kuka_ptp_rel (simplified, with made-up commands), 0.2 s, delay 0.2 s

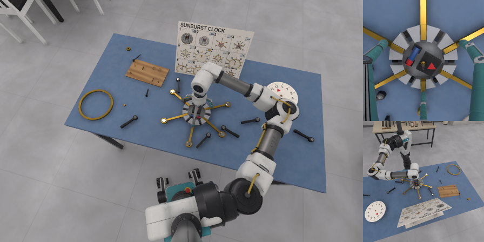R joints 90 52 -81 103 -93 95 -103, 522 -194 851, 0 0 -100, 89 -45 0, 175, tips 0 -96 200, 83 48 200, -84 48 200. Torso joints 256. Base. Camera 140 -20 1754, 35 -8 -93, -22 -98 0

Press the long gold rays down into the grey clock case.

PTP_REL {A1 -0.98, A2 -0.11, A3 -0.36, A4 -0.45, A5 -0.76, A6 -0.98, A7 -0.35}
SET_base({forward 0.4, left 0.0, turn_left 0.00})
